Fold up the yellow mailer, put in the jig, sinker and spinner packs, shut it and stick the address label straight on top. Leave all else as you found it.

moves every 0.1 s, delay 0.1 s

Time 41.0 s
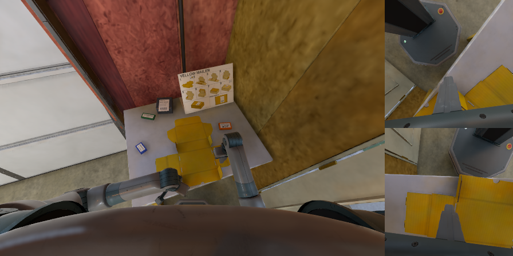C558 R544715326499600500402499478000e564662245 L485717285507600502412505548000e398650261 E500557

R496501503 L506503491500511501500
L503501495
R499499500 L501500498500502500500
hold
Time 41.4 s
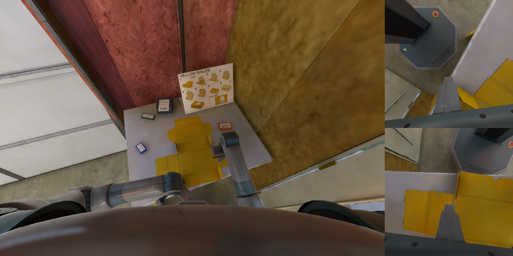C558 R542715328500600500402500478000e563662246 L487718282506600501419504558000e400650263 E500557

hold
hold
R489501505500500500540 L501500500500503500500
R477503511500500500540 L502501501501508500500
R460506520500500500540 L502503502501514500500
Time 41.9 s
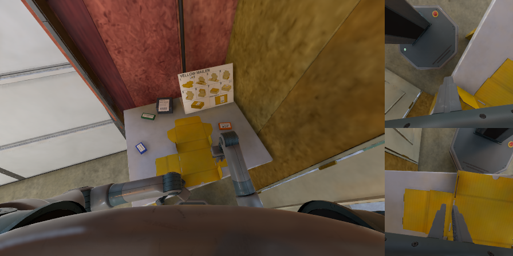C558 R541715329500600500402500478031e562662247 L487718282506600501420504559000e400650263 E500557

R449508525500500500540 L502503503501518500500
R441511528500500500540 L503504503501520500500
R441515527500500500540 L503504503502521500500
R449523523500500500533e475492531 L504504502502522500500
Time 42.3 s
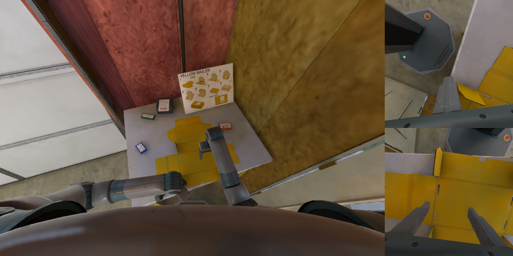C558 R524718336500600500402500478110e552660255 L488719283507600502433503574000e400649267 E500557

R461530518e486493526 L504504503502522500500
R478532510e496496517 L504504503501522500500
R490528504 L504504503501522501500
R498518500 L504504502501522501500
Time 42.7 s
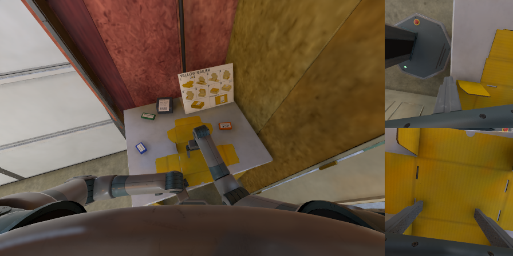C558 R512728342501600499402501478128e545658264 L489721284507600502454502589000e400647272 E500557

R501513499 L504504503502521500500
L502505508501516500500
L500503512501511500500e500493517
L498493515500506500500e498492516
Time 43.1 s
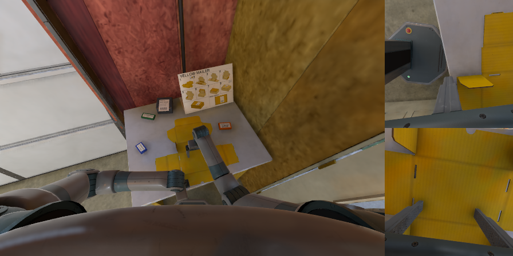C557 R511728344500600500402500478128e545657267 L489722287507600502474500597000e401645279 E500557

L497481516e496490516
L496474518
L496473521
L496476525
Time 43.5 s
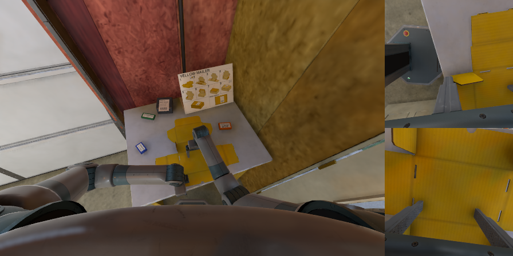C557 R511728344500600500402500478128e545658267 L488717292507600502478500598000e400642284 E500557

L495478530
L494482534
L493487537
L492493540
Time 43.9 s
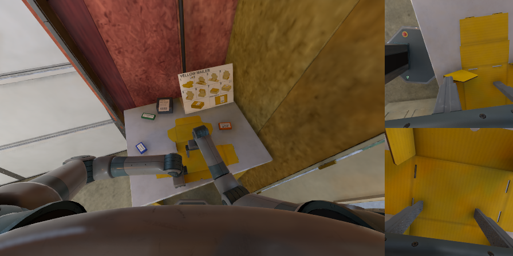C558 R511728344500600500402500479127e545657267 L487710300507600501478501598000e398639290 E500557

L492499541
L492504539
L493509535
L494510528
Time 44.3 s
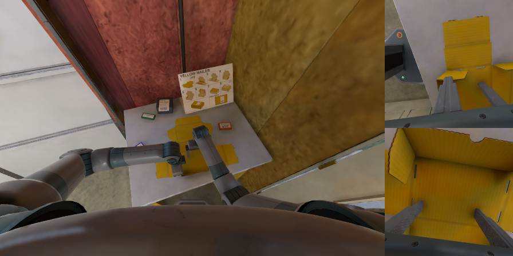C558 R511728344500600500402500479127e545657267 L484710313507600501478500598000e397634295 E500557

R502510497 L496509521
R502499497 L498506513
R505486498
R521476501496500499500
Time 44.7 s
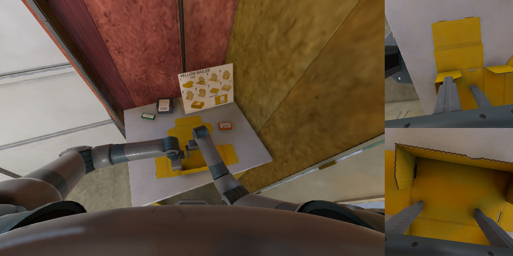C558 R511728343500600500402500479128e545657266 L483712318507600501478501598000e397633296 E500557

R538470507492500498500
R553475516486500497500
R555484524483500497500
R541492533482500497500
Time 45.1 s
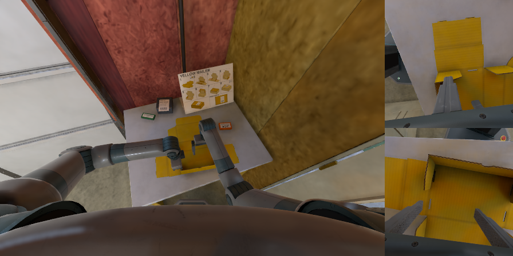C558 R523720346503599490402501478128e549657270 L483712319507600502478500598000e397633296 E500557

R522498539484500497500
R507500541486500497500
R500501537488500497500
R499500532490500497500
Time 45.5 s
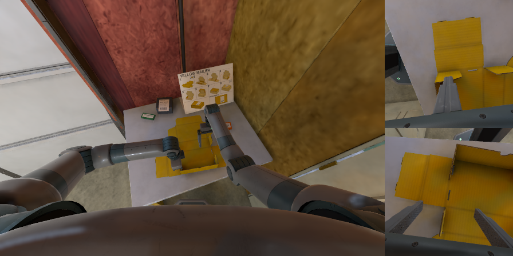C558 R530720358506596472402500478128e550647293 L483712318507600501478500598000e397633295 E500557

R498500525493500498500
R500500515496500499500
R500500506
hold
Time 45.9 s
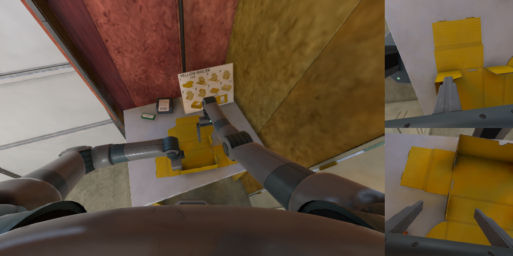C558 R530720366508593463402500478128e546632311 L483712318507600502478500598000e397633295 E500557

hold
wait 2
R501499499
hold
R502499499
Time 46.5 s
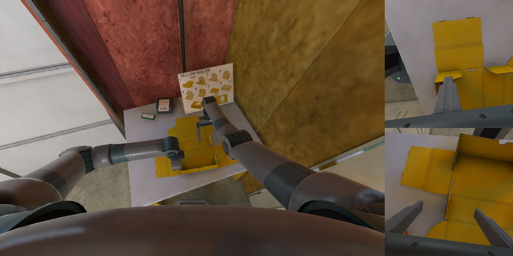C558 R530720367508593464402500478128e545631313 L483712318507600502478500598000e397633295 E500557

hold
hold
hold
R502498501500501500460
R503498502500502500460
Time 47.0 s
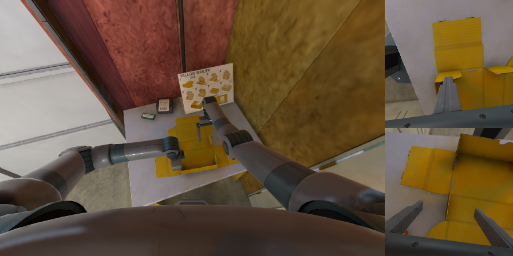C558 R530720367508593464402500478128e545631313 L483712318507600502478500598000e397633295 E500557

R503498502500502500460
R502499501500502500460
R501499500500501500460
R500499499500500500469
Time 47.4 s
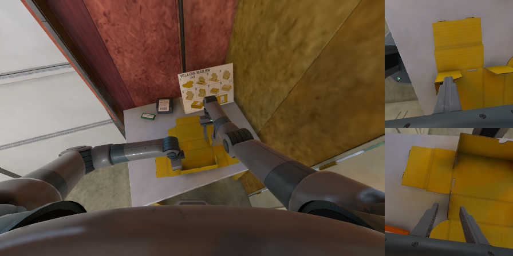C558 R531720368507593463402500481042e546630314 L483712318507600502478500598000e397633295 E500557

hold
hold
hold
hold
R501499499500500500478
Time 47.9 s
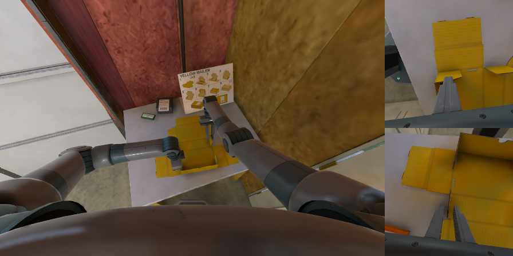C558 R530720368508593463402500480022e546629314 L483712318507600502478500598000e397633295 E500557

hold
hold
hold
R501498499503500501500
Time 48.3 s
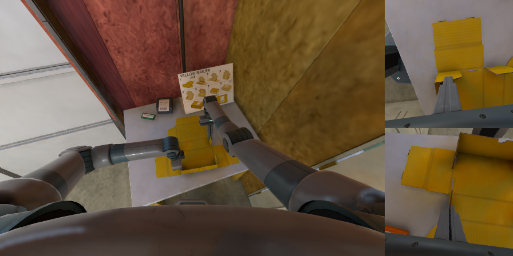C558 R530720368507593463402500481002e546629315 L483712318507600502478500598000e397633295 E500557

R502497497507500501500
R502495496512500502500
R502494494515500502500
R503493492519500503500
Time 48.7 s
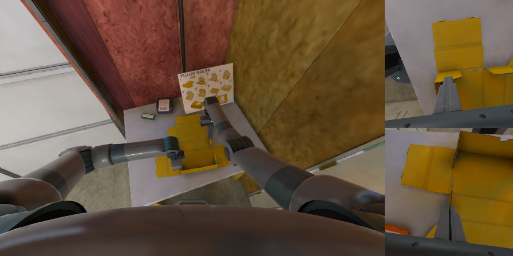C558 R530719367506595470402500481002e547635308 L483712318507600502478500598000e397633295 E500557

R503493490522500504500
R503492489524500505500
R503493489525500505500
R503493489525499505500
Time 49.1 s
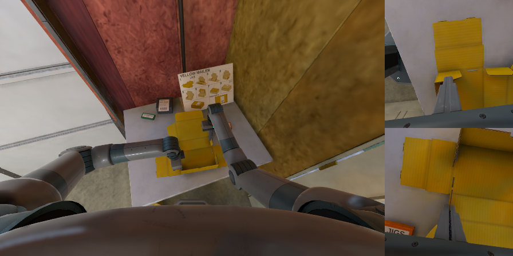C558 R531717365501600494402500481002e553649289 L483712318507600502478500598000e397633295 E500557

R502494488525499505500
R503495488525499505500
R502496488525499505500
R503497487525500505500
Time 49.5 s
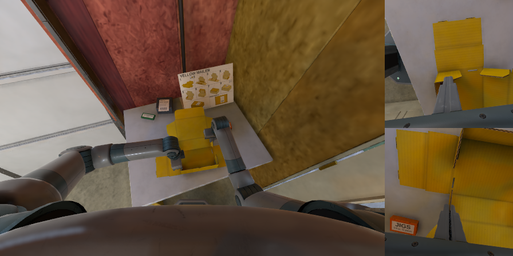C558 R532715361496598522402500481002e558658268 L483712319507600502478500598000e397633295 E500557

R502497487525500504500
R502498487525500504500
R502499487525499504500
R502500487525499505500
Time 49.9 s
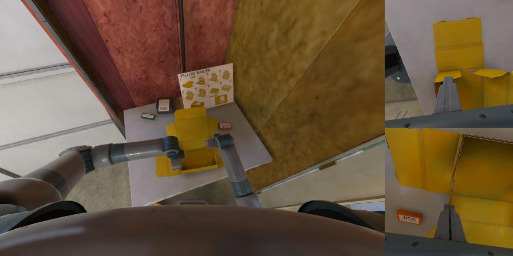C558 R533714358491587548402500482002e563662247 L483712319507600502478500598000e397633296 E500557

R503501487525499505500
R503503487525499505500
R503504487525499504500 L501504497
R502505488525499504500 L504504497
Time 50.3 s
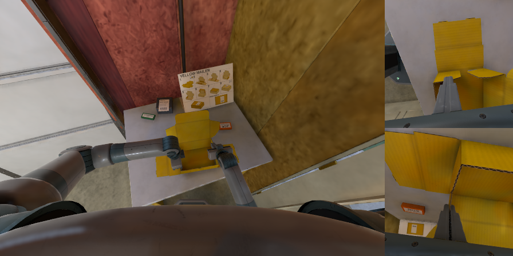C558 R533715354486570570402500481002e567661227 L483711319507600502478500598000e397633296 E500557

R502506488525499504500 L507504497
R502507488524499504500 L510504497
R502507489522500504500 L510504496
R501505492515500503500 L509502496
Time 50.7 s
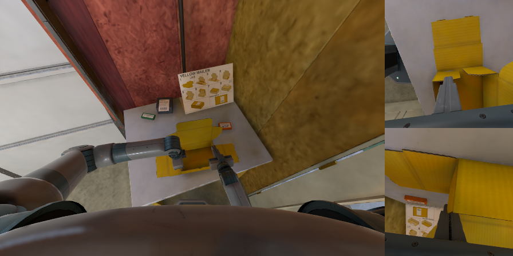C558 R534716351483546587402500481002e566659214 L485711320507600502478499598000e398633297 E500557

R501503495 L505498495
L500488495
L496481495
L496481496
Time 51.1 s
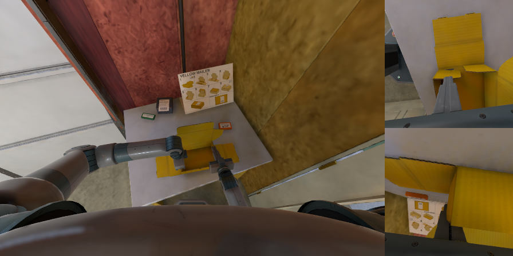C558 R534716350482540590402500480002e564658212 L486710319507600502478500598000e400634297 E500557

hold
hold
hold
hold
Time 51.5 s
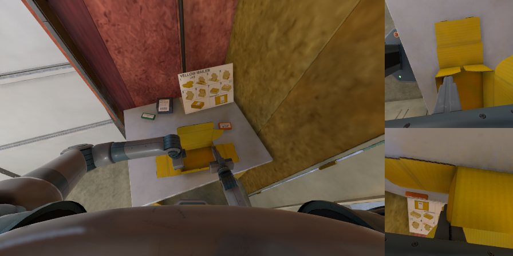C558 R534716350482539590402500480002e564658212 L485706318507600502478500598000e398632298 E500557

hold
R500507498502500501500 L497498497502496499540
R500508498501500500500 L494497495505492498540
R500509499500500500500 L489497492509487497540e483504480
R500509500500500500500 L487496490511483497540
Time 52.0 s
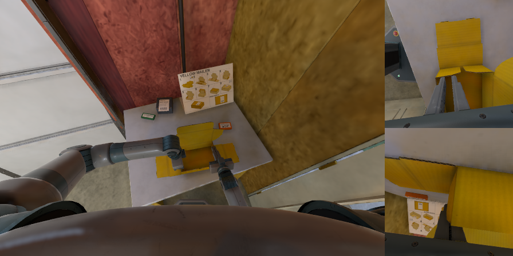C558 R534716350482540590402500480002e564658212 L484706317508600504475498597031e397633296 E500557

R500509500500500500500 L485495489513480497536
R500508501 L484495488513479496500
L483495488514479496500
L483495489513479496500
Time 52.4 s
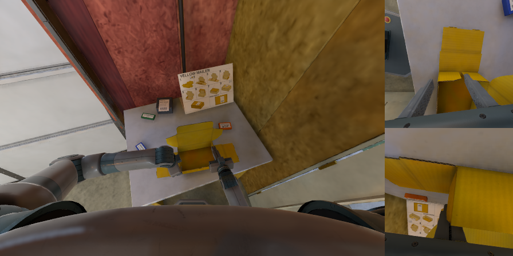C558 R534717350482542589402500480002e565659213 L479705314509598519455487588076e390635287 E500557

L483494489513479496500
L483494489513479496500
L482497488514479496500
L482499488514479496500
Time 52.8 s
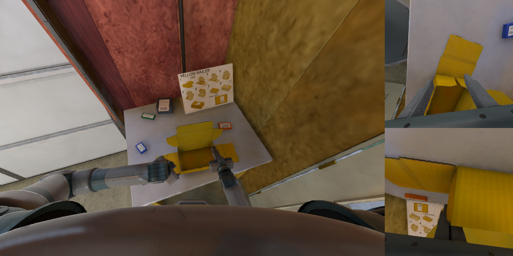C558 R534717351482542589402500480002e565659214 L474703311507593535435478572076e386639274 E500557

L482503488514479496500
L481505488514479496500e496509461
L481507488513479496500e498508462
L481507488513479496500
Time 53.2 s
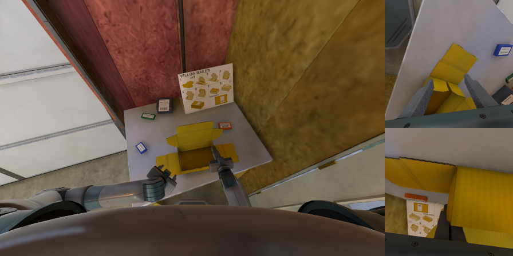C558 R534717351482542589402500480002e565659214 L468703307502587548420472553076e384642260 E500557

L481507488513479496500
L482507488513481497500
L487505491510486498500
hold
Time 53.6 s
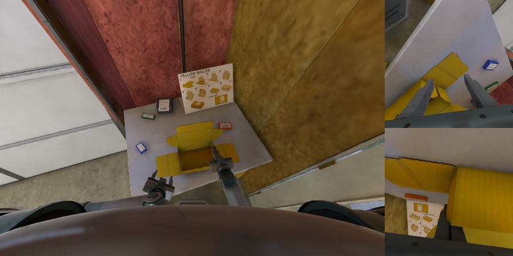C558 R534716351482542589402500480002e565659214 L461706303491578561408470525076e384645247 E500557

hold
L500500501
hold
hold
